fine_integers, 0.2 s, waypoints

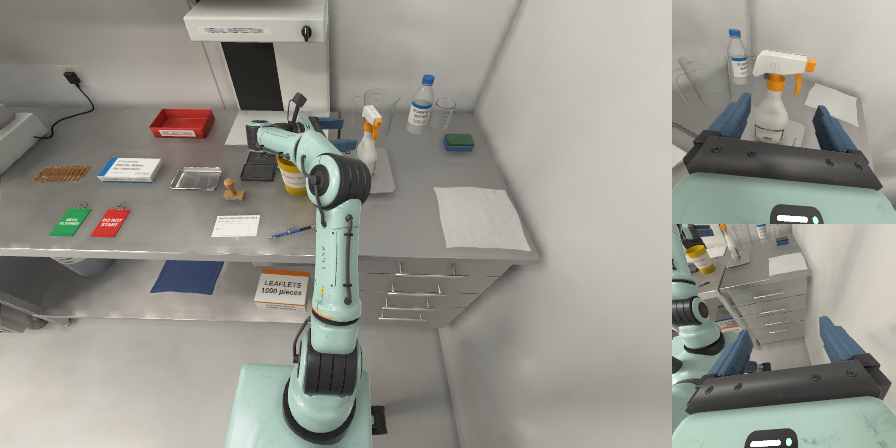R 290 -107 234, 6 90 -42, 100 -5 4, 94. L -40 715 196, 91 36 -20, 36 -93 -2, 88. Camera -46 74 648, -2 60 -80, 100 3 0
28963,-10723,23379,-15549,-15217,-10384,9400,-3991,71510,19566,-22230,-4022,-18082,8752

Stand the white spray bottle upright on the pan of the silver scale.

done
